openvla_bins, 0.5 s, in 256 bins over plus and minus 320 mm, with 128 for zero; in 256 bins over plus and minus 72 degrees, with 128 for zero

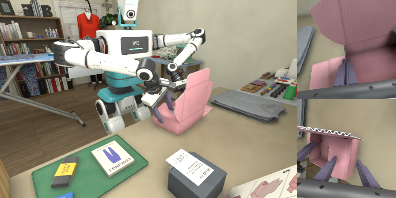R 80 69 722, 34 66 67, -61 70 -38, 68. L 257 42 874, 47 85 -25, -77 25 -58, 2. Base. Camera 1213, 0 -92 -40

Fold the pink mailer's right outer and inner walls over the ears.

133 135 137 107 120 147 120 128 128 128 128 128 128 1 128 128 128
